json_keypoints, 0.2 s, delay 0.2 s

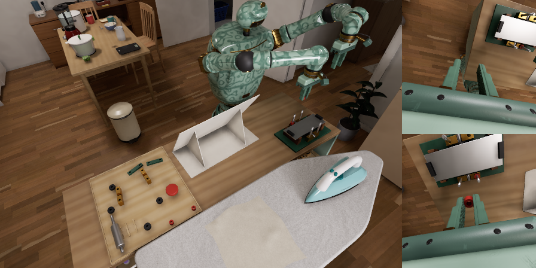R 554 18 206, -1 0 -100, 2 -100 0, 16. L 530 231 294, 0 -2 -100, 1 -100 2, 32. Base. Camera 1094 -809 889, -63 30 -72, 49 87 -6
{"right": {"points": [554.8, 18.6, 326.4, 553.2, 36.4, 206.3, 553.9, -0.1, 206.4]}, "left": {"points": [529.6, 233.0, 414.0, 530.3, 205.2, 294.5, 529.8, 256.9, 293.6]}, "base": [0.0, 0.0, 0.000]}

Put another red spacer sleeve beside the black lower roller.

{"right": {"points": [557.3, 44.7, 262.7, 556.4, 54.9, 142.7, 557.0, 34.9, 142.7]}, "left": {"points": [528.1, 256.8, 424.8, 527.7, 230.1, 305.0, 527.6, 281.8, 304.6]}, "base": [0.0, -0.1, 0.000]}
